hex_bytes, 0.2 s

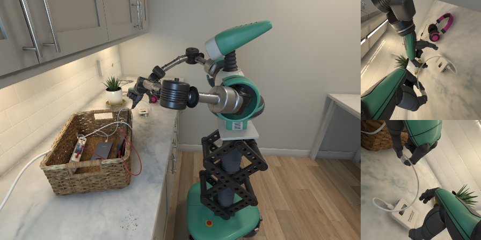R -236 501 1191, -7 98 19, -97 -2 -26, 75, tips 15 2 124, 23 92 125, 6 92 125, -10 40 66, -21 39 59. L -262 461 1046, -45 89 4, 19 14 -97, 3, tips 15 -34 125, 16 -58 126, 7 -45 63, -10 -42 56, -22 -42 51. Base. Camera 1494, 0 47 88, 100 -1 0

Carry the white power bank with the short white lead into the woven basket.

8008008008008008003868008008008008008008008008008008008008008008007FD7FD8047EA802800FFF800800800800800800800800800800800800800800800800800800
